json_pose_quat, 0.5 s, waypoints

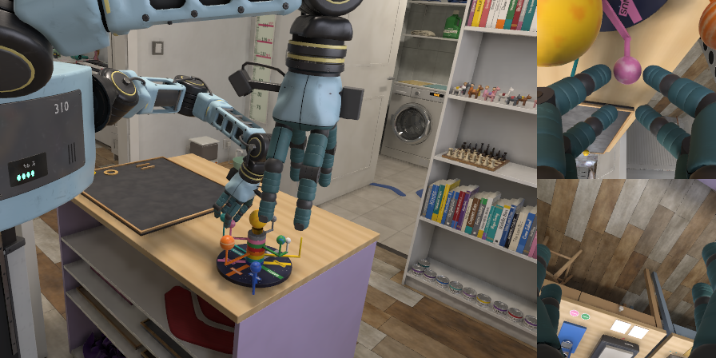R 563 -93 1218, 0 0 -100, 0 100 0, 112, tips 19 -66 131, 19 66 131, -19 66 131, -19 -66 131. L 297 389 918, -40 8 -91, -19 -98 0, 23, tips 18 20 131, 19 -19 131, -19 -15 130, -19 16 130. Base. Camera 648 -544 1400, -24 90 -35, 95 29 9
{"right": {"position": [0.563, -0.093, 1.218], "rotation": [0.001, 0.000, -1.000, 0.001], "gripper": 0.112, "thumb": [0.019, -0.066, 0.131], "index": [0.019, 0.066, 0.131], "middle": [-0.019, 0.066, 0.131], "ring": [-0.019, -0.066, 0.131]}, "left": {"position": [0.297, 0.389, 0.918], "rotation": [0.021, -0.973, 0.093, 0.209], "gripper": 0.023, "thumb": [0.018, 0.020, 0.131], "index": [0.019, -0.019, 0.131], "middle": [-0.019, -0.015, 0.130], "ring": [-0.019, 0.016, 0.130]}, "base": [0.000, 0.000, 0.000]}

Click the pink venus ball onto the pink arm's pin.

{"left": {"position": [0.296, 0.390, 0.935], "gripper": 0.009, "thumb": [0.018, 0.012, 0.131], "index": [0.019, -0.012, 0.131], "middle": [-0.019, -0.009, 0.131], "ring": [-0.019, 0.011, 0.131]}}
